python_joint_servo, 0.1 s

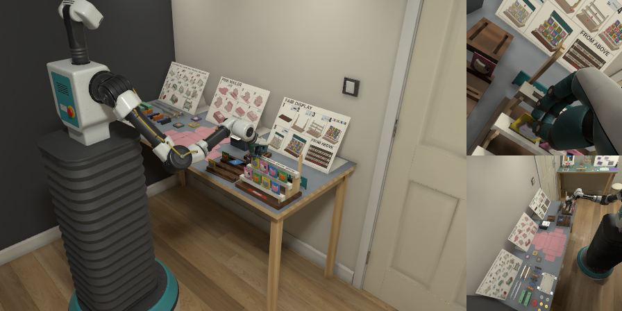R joints 14 38 90 40 -62 2, 524 -442 950, 8 7 -99, 100 -3 8, 0, tips 15 40 124, 23 54 125, 6 53 126, -10 43 56, -22 42 51. Torso joints 445. Base. Camera -745 -1406 1798, 67 58 -47, 66 -76 0
arm.servo_j([0.244, 0.655, 1.568, 0.694, -1.082, 0.043])
arm.gripper.move(0.000)
arm.move_thumb(0.015, 0.040, 0.124)
arm.move_index(0.023, 0.054, 0.125)
arm.move_middle(0.006, 0.053, 0.126)
arm.move_ring(-0.010, 0.043, 0.056)
arm.move_little(-0.022, 0.042, 0.051)
torso.move(0.445)
base.move(0.000, 0.000, 0.000)

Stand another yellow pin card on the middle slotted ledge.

arm.servo_j([0.243, 0.653, 1.566, 0.692, -1.082, 0.041])
arm.gripper.move(0.004)
arm.move_thumb(0.015, 0.036, 0.124)
arm.move_index(0.023, 0.058, 0.125)
arm.move_middle(0.006, 0.057, 0.126)
arm.move_little(-0.021, 0.042, 0.052)
